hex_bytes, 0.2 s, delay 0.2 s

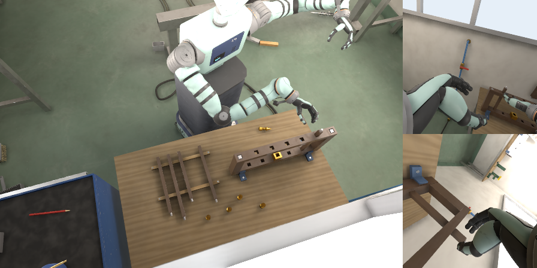R 490 972 510, 19 21 -96, 97 8 21, 29, tips 12 18 104, 18 60 104, 4 60 104. L 623 841 842, -54 50 -68, -79 0 62, 56, tips 13 -5 104, 18 -74 106, 4 -74 105. Base. Camera 1224, 1 91 42, 100 -1 0

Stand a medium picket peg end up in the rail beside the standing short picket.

8EE5D48748049697BEA107FF8118038008008008008008008068028058008008004DB800800800800800800800800800800800800
